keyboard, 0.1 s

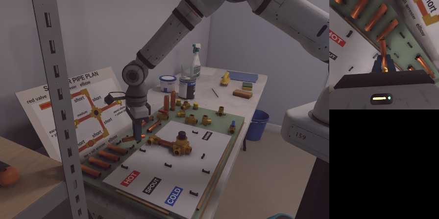R -83 409 694, 0 100 1, -40 0 92, 15. Base. Camera 509, 1 40 91, 100 -3 0

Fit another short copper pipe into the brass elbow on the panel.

> d5 r2 s3 q7 x14
